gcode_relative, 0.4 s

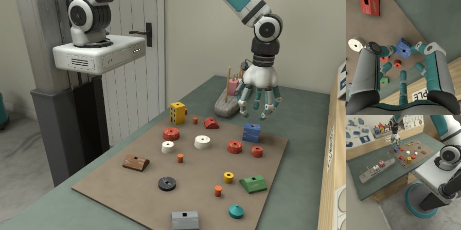R 674 0 936, 0 0 -100, 97 -26 0, 62, tips 0 -39 146, 37 -12 146, 23 31 146, -23 32 146, -37 -12 147. Base. Camera 741 -794 1292, -36 82 -44, 91 41 1

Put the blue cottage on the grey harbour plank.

G91 G1 X0.3 Y0.3 Z-10.3 A0.1 B0.0 C0.3 S62.2
